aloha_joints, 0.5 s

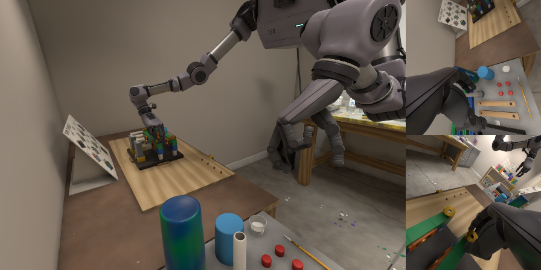R joints 38 22 41 48 -101 -122, 484 -399 142, 0 -1 -100, -28 96 -1, 21, tips 15 28 124, 22 65 125, 5 64 125, -11 40 62, -27 38 57. L joints 9 20 119 31 -103 -49, 450 343 298, 4 38 -93, -52 80 30, 65, tips 15 -7 125, 24 -86 125, 5 -87 125, -11 -40 66, -27 -37 60. Torso joints 796. Base. Camera 772 510 466, -49 -81 -32, -84 53 -5
[0.149, 0.353, 2.071, 0.541, -1.795, -0.858, 0.67, 0.015, -0.007, 0.125, 0.024, -0.086, 0.125, 0.005, -0.087, 0.125, -0.011, -0.040, 0.066, -0.027, -0.037, 0.060, 0.663, 0.379, 0.711, 0.838, -1.766, -2.127, 0.22, 0.015, 0.028, 0.124, 0.022, 0.065, 0.125, 0.005, 0.064, 0.125, -0.011, 0.040, 0.062, -0.027, 0.038, 0.057, 0.796, 0.000, 0.000, 0.000]

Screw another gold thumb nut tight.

[0.149, 0.353, 2.071, 0.542, -1.795, -0.857, 0.67, 0.015, -0.007, 0.124, 0.024, -0.086, 0.126, 0.005, -0.088, 0.125, -0.011, -0.040, 0.065, -0.027, -0.037, 0.060, 0.184, 0.509, 1.390, 1.036, -1.239, -1.038, 0.06, 0.018, 0.046, 0.119, 0.021, 0.054, 0.123, 0.005, 0.056, 0.122, -0.011, 0.041, 0.058, -0.027, 0.039, 0.053, 0.796, 0.000, 0.000, 0.000]
